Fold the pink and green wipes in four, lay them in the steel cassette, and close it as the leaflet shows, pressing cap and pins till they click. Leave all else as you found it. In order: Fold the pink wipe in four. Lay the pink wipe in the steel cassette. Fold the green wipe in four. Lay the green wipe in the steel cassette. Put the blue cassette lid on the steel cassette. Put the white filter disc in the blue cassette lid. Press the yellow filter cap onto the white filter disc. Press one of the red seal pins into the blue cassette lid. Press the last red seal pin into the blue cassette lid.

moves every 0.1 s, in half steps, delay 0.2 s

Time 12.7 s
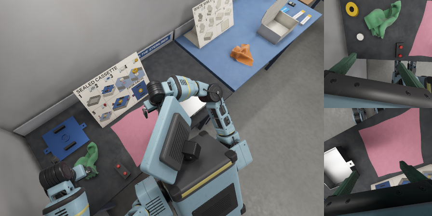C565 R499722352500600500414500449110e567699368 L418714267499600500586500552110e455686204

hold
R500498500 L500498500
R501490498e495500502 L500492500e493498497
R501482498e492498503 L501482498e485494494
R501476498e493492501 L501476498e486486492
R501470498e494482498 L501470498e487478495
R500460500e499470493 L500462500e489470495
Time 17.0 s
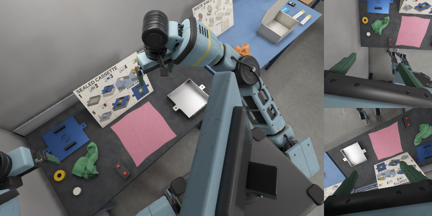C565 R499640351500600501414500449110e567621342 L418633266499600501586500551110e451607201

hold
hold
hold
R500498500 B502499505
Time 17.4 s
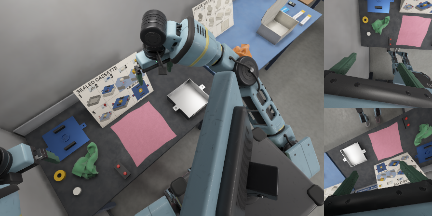C565 R499641352500600500414500449110e566621342 L418633267500600500586500551110e451607203

B508498519
B515496537
B520494550
B520494551
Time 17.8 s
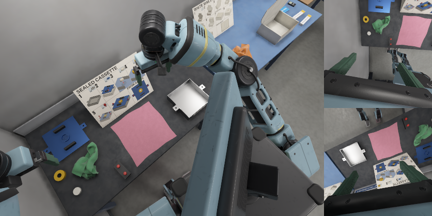C565 R496641351500600500415500448110e564621343 L418633265499600500585500553110e451607201

B516496540
B509498521
hold
hold
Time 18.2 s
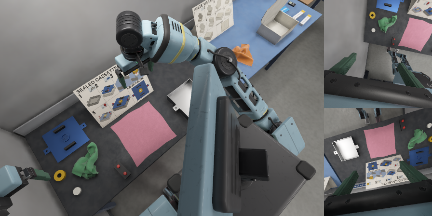C565 R481641351500600500423500436110e550621351 L415633254500600500576500564110e458607194

hold
hold
hold
hold
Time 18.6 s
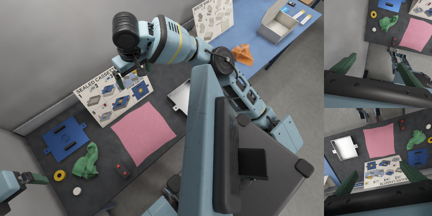C565 R480641349500600500424500436110e549621351 L415633252499600500576500565110e458607194

hold
hold
R500500500 L500500500 B500499500
B500493500
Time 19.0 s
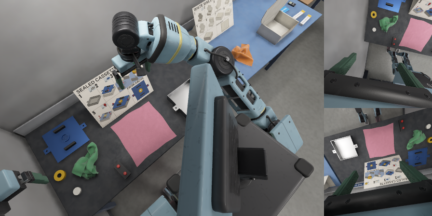C565 R480641350500600500424500436110e549621351 L415633252500600500576500565110e458607194

B500486499
B499480499
B499480499
B500487500
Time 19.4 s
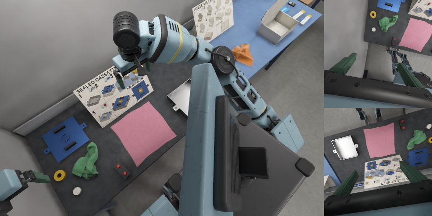C565 R482641352500600500423501436110e553621354 L417633254500600500576500565110e462607198

hold
hold
hold
hold
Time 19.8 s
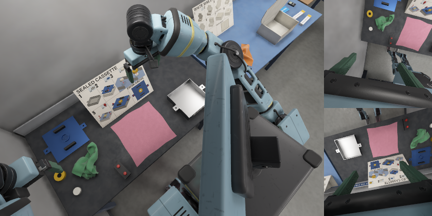C565 R488641356500600500423500436110e556621357 L423632259499600500576501565110e465607200

hold
hold
hold
hold
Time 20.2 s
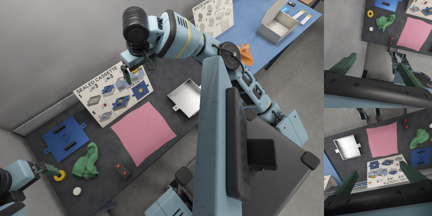C565 R487641355500600500423500436110e555621356 L421633258499600500576500565110e464607200

hold
hold
R507528503500488500460e516504524 L510510506500510500460
R512560503500476500460e534506544 L519522512500520500460
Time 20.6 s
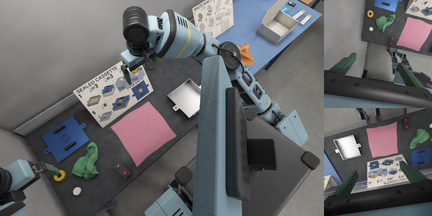C565 R486641355500600500423500436110e555621357 L421633258499600500576500565110e464607200

R517594505500464500460e542520561 L527536520500530500460
R522612505500456500460e540538566 L535542525500538500460
R526626506498450499463e533556568 L542552528500546500465
R524628505498450499500e528562559 L546556530501550498500
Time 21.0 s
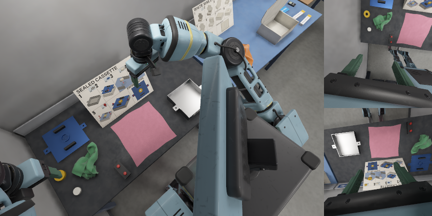C565 R489652355500600501435501424073e561623364 L425637260499600500584501554071e463608198

R524624505498450499500e525562549 L548556531501552498500
R524624504500450500500 L546558530500552500500
R524626504500448500500 L547560532500552500500
R524624505500448500500 L547558532501552498500
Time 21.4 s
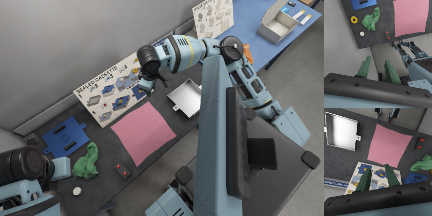C565 R494679357500600500467500406036e567636377 L434649266500600500598500521036e460613195

R526626506498450499500 L548556531501552498500
R526628504498450499500 L546556530501550498500
R524626505499450502500 L541552528500544500500
R524624505499450502500 L534544523500538500500
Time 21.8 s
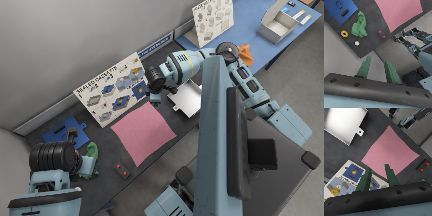C565 R499707358500600500504500400036e571652385 L444662273500600500598500482036e456616197

R524624505500450500500 L527532518501530498500
R524622504500452500500e511558505 L519522512501520498500
R520610504500460500500e506548500 L508512506500510500500
R514594504502470501500
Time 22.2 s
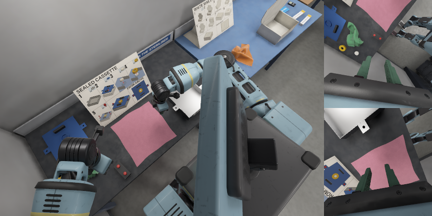C565 R504734359500600500541500409036e574667387 L452671278500600500589500455036e454617200

R506576500502484501500
R503558499
R502532501
hold
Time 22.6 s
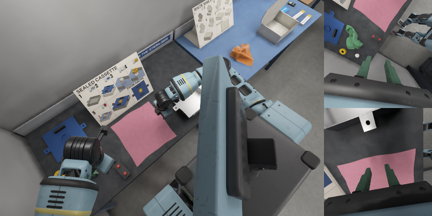C565 R507757360500600500561500420036e575679386 L453673278500600500587500451036e453617201

R499500502
R500500500
hold
L498500499
L495502496503498499500
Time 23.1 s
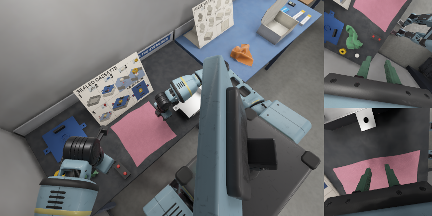C565 R507759360500600500560500420036e575680386 L453673278500600500587500451036e453617201

L488502493504496500500
L481504488504494500500e501512483
L474508485505490498500e501514481
L468510483505488498500e500520474
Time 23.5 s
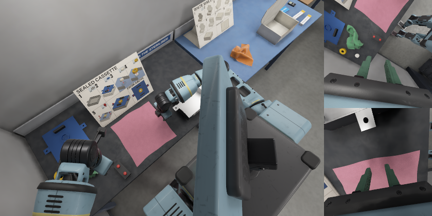C565 R507759360500600500560500420036e575680386 L451673277500600502588501453036e453620198

L463514478505488498500e500526470
L461518475508488497500e500530468
L459524472508486497500e497540464
L458530472509484495500e497544464
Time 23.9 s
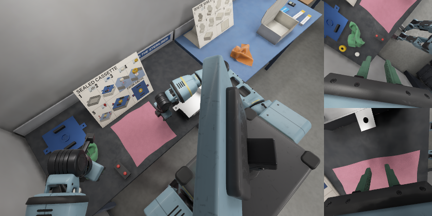C565 R507759360500600500560500420036e575680386 L444676273502600506592501460036e453623194

L458540472509484493500e495554465
L459544474509486493500e494560467
L462552478509488493500e494562472
L468562483508490492500e492566477
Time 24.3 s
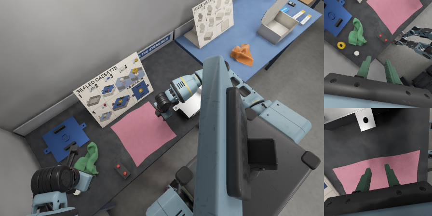C565 R507759360500600500560500420036e575680386 L435683267505599514596499471036e452633186

L474566489508490490500
L479574498506492490500e489574491
L486580507506496490500e486578503
L493582517506500490500e482576508
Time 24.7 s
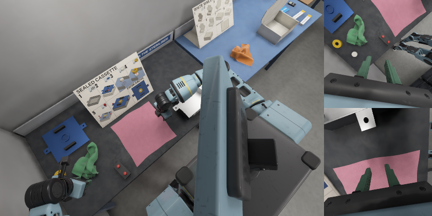C565 R507759360500600500560500420036e575680386 L428696264511597521598494479036e450648181

L501580524504502491500e486578518
L510586534502506490500e481574529
L516580545503510493500e480568537
L520576556502512494500e479566545
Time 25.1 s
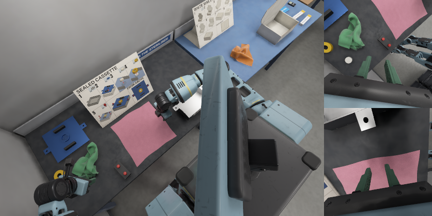C565 R507760360501600500560500420036e575680386 L427716268520595524596485478036e446668184

R503508499498500499500 L530584558499514493500e478564554
L529562562501516498500e480546554
L533560561500518500500e480540559
L534554559497520503500e481534561
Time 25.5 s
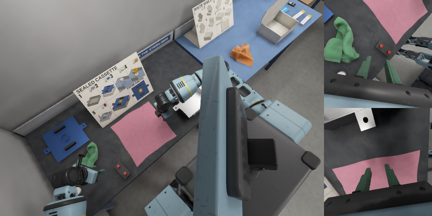C565 R507759360500600500560500420036e575680386 L432730279525594523593482469036e443679192

R500498500 L534546559498520506500e485528563
L533540557498520506500e487522562
L531536552498520506500e488516560
L528530546497518507500e488510556
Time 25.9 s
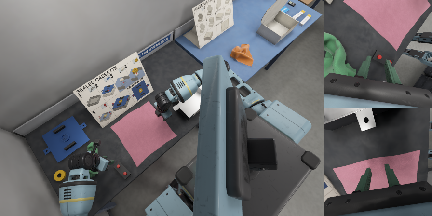C565 R507759360500600500560500420036e575680386 L439741292527595518588483456036e439687205

L526524541497516507500e489506552
L522520535497516507500e494502547
L517516531499514508500e496500542
L513514525499512508500e496498535
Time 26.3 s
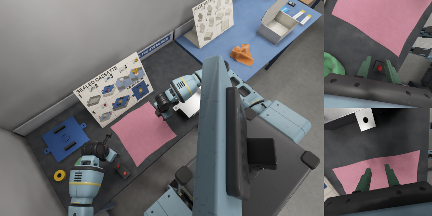C565 R507759360500600500560500420036e575680386 L446748303524596511582486444036e436689220

L512514518498510506500e497500529
L507506514498508506500e498498521
L505504509e498498514
L502502505499502502500
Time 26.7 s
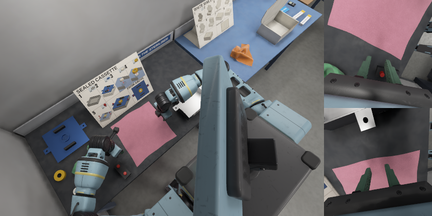C565 R507759360500600500560500420036e575680386 L448751307520598508578489438036e436689225

hold
hold
hold
hold
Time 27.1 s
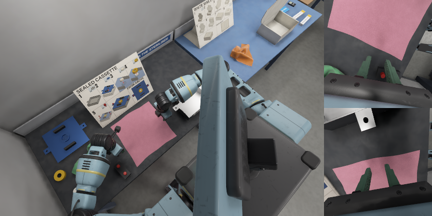C565 R507759360500600500560500420036e575680386 L448751308519598508577490437036e435689228

L505510513500508506500
L509520525496516514500
L514528538494524519500
L516530545495528524500
L514526540496526520500
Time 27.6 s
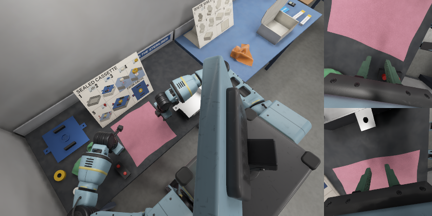C565 R507759360500600500560500420036e575680386 L449753310515599506574493433036e436690232

L510518528496518514500
L504510512499508508500
L503504503
hold
